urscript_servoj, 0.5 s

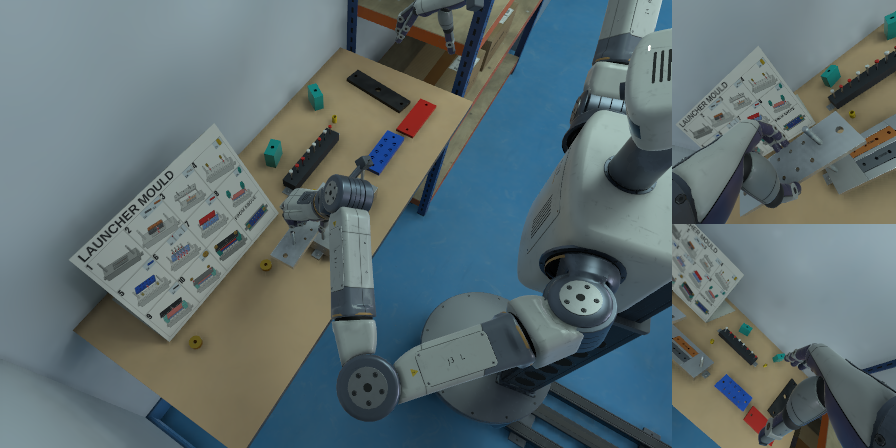R joints -5 127 31 119 107 -63 48, 461 -274 393, 0 0 -100, 100 0 0, 96, tips 15 -12 123, 21 106 124, 4 106 125, -13 107 122, -28 104 102. L joints 74 41 -69 110 52 -83 56, 577 129 181, 0 0 -100, -99 14 0, 52, tips 15 -14 124, 24 -80 125, 7 -81 125, -10 -42 56, -22 -42 51. Torso joints 666. Base. Camera 324 591 1045, 19 -48 -86, -93 -37 0
servoj([-0.0902, 2.2193, 0.5368, 2.0834, 1.8629, -1.0952, 0.8364]) # right
rq_move(0) # right
set_thumb([0.015, -0.012, 0.123]) # right
set_index([0.021, 0.106, 0.124]) # right
set_middle([0.004, 0.106, 0.125]) # right
set_ring([-0.013, 0.107, 0.122]) # right
set_little([-0.028, 0.104, 0.102]) # right
servoj([1.2987, 0.7150, -1.2002, 1.9207, 0.9023, -1.4556, 0.9721]) # left
rq_move(117) # left
set_thumb([0.015, -0.014, 0.124]) # left
set_index([0.024, -0.080, 0.125]) # left
set_middle([0.007, -0.081, 0.125]) # left
set_ring([-0.010, -0.042, 0.056]) # left
set_little([-0.022, -0.042, 0.051]) # left
set_torso([0.666])
set_base([0.000, 0.000, 0.0000])

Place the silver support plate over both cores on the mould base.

servoj([-0.0877, 2.2186, 0.5376, 2.0840, 1.8641, -1.0962, 0.8368]) # right
servoj([1.3631, 0.4185, -1.2462, 1.8820, 0.8524, -1.6100, 1.1419]) # left
rq_move(157) # left
set_thumb([0.018, -0.045, 0.117]) # left
set_index([0.023, -0.064, 0.122]) # left
set_middle([0.006, -0.064, 0.121]) # left
